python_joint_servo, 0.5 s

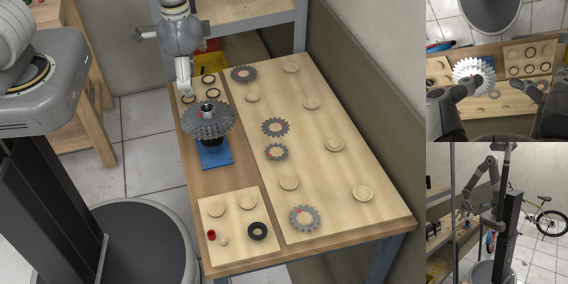R joints 7 12 23 140 -18 34 -75, 390 84 979, 1 0 -100, 0 100 0, 52, tips 0 -40 165, 30 122 160, 0 35 163, -30 124 158. Torso joints 822. Base. Camera 507 -669 1567, -8 68 -73, 99 0 -11
arm.servo_j([0.125, 0.209, 0.395, 2.438, -0.322, 0.591, -1.311])
arm.gripper.move(0.052)
arm.move_thumb(0.000, -0.040, 0.165)
arm.move_index(0.030, 0.122, 0.160)
arm.move_middle(0.000, 0.035, 0.163)
arm.move_ring(-0.030, 0.124, 0.158)
torso.move(0.822)
base.move(0.000, 0.000, 0.000)

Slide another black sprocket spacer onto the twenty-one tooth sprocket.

arm.servo_j([-0.197, 0.479, 0.378, 2.400, -0.635, 0.389, -1.251])
arm.gripper.move(0.048)
arm.move_thumb(0.000, -0.036, 0.159)
arm.move_index(0.030, 0.124, 0.157)
arm.move_middle(0.000, 0.035, 0.162)
arm.move_ring(-0.030, 0.125, 0.157)
